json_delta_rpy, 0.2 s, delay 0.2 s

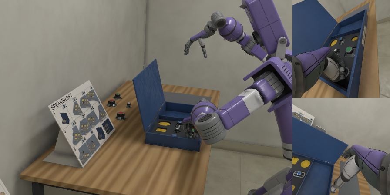R 538 -188 396, 0 0 -100, 100 0 0, 96, tips 15 -12 123, 21 106 124, 4 106 125, -13 107 122. L 402 116 47, 0 0 -100, -85 53 0, 16, tips 15 -31 124, 24 -61 125, 6 -61 125, -10 -43 56. Base. Camera -154 1577 771, 46 -83 -32, -86 -50 4

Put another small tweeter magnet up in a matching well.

{"left": {"grip": 0.01, "thumb": {"thumb_x": -1.3, "thumb_y": 8.2, "thumb_z": 2.5}, "index": {"index_x": 1.3, "index_y": -5.4, "index_z": 2.1}, "middle": {"middle_x": 0.2, "middle_y": -3.1, "middle_z": 0.7}}}
